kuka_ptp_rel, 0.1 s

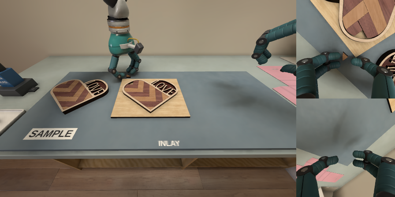R joints 56 83 -52 127 67 -76 17, 424 -312 120, 33 -5 -94, 69 69 21, 31, tips 0 -25 130, 12 23 131, -12 23 131. L joints 90 33 -91 70 -88 70 -165, 535 85 25, 1 2 -100, -76 65 1, 22, tips 0 20 130, 12 -19 131, -12 -19 131. Torso joints 481. Base. Head 0 45. Camera 189 0 238, 71 0 -71, 0 -100 0

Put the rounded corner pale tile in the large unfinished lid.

R: GRIP(31.1)
L: GRIP(22.6)
